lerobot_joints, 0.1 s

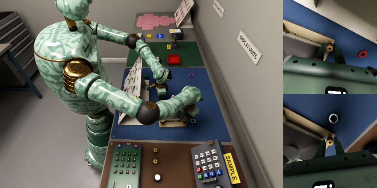R joints 76 40 -92 72 -125 87 157, 534 -294 60, 0 0 -100, 51 -86 0, 28. L joints 79 -11 -103 60 108 -88 -83, 439 -102 60, 0 0 -100, 4 100 0, 28. Torso joints 418. Base. Camera 215 -793 848, 11 69 -71, 98 -20 -5
{"right_j1.pos": 75.8, "right_j2.pos": 40.0, "right_j3.pos": -91.7, "right_j4.pos": 71.8, "right_j5.pos": -124.5, "right_j6.pos": 87.0, "right_j7.pos": 157.3, "right_grip.pos": 26, "left_j1.pos": 78.9, "left_j2.pos": -11.1, "left_j3.pos": -103.3, "left_j4.pos": 59.7, "left_j5.pos": 107.9, "left_j6.pos": -88.1, "left_j7.pos": -83.0, "left_grip.pos": 26, "t1.pos": 417.6, "forward.pos": 0.0, "left.pos": 0.0, "turn_left.pos": 0.0}

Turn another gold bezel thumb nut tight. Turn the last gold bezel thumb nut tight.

{"right_j1.pos": 76.9, "right_j2.pos": 39.9, "right_j3.pos": -93.8, "right_j4.pos": 71.5, "right_j5.pos": -122.8, "right_j6.pos": 85.8, "right_j7.pos": 140.8, "right_grip.pos": 26, "left_j1.pos": 79.4, "left_j2.pos": -11.5, "left_j3.pos": -104.4, "left_j4.pos": 59.2, "left_j5.pos": 108.8, "left_j6.pos": -87.2, "left_j7.pos": -65.3, "left_grip.pos": 26, "t1.pos": 417.6, "forward.pos": 0.0, "left.pos": 0.0, "turn_left.pos": 0.0}
